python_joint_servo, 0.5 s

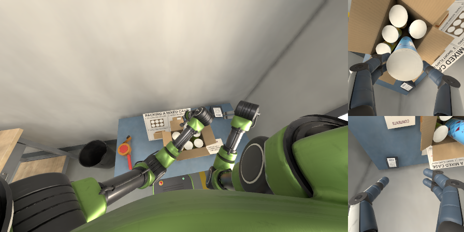R joints 31 -5 140 -23 -95 -119, 407 -432 497, 42 1 -91, 5 100 3, 73, tips 0 -46 145, 12 44 147, -12 44 146. L joints -57 22 92 -41 -104 -111, 420 -170 409, 0 0 -100, 90 44 0, 59, tips 0 37 145, 12 -38 146, -12 -39 146. Torso joints 838. Base. Camera 100 -14 1113, 51 -9 -86, -17 -99 0
right.servo_j([0.542, -0.091, 2.443, -0.408, -1.665, -2.081])
right.gripper.move(0.073)
right.move_thumb(0.000, -0.046, 0.145)
right.move_index(0.012, 0.044, 0.147)
right.move_middle(-0.012, 0.044, 0.146)
left.servo_j([-0.991, 0.380, 1.603, -0.713, -1.807, -1.932])
left.gripper.move(0.059)
left.move_thumb(0.000, 0.037, 0.145)
left.move_index(0.012, -0.038, 0.146)
left.move_middle(-0.012, -0.039, 0.146)
torso.move(0.838)
base.move(0.000, 0.000, 0.000)

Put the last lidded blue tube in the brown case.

right.move_middle(-0.012, 0.045, 0.146)
left.servo_j([-1.003, 0.407, 1.192, -0.706, -1.756, -1.368])
left.gripper.move(0.043)
left.move_thumb(0.000, 0.023, 0.143)
left.move_index(0.012, -0.026, 0.145)
left.move_middle(-0.012, -0.026, 0.145)
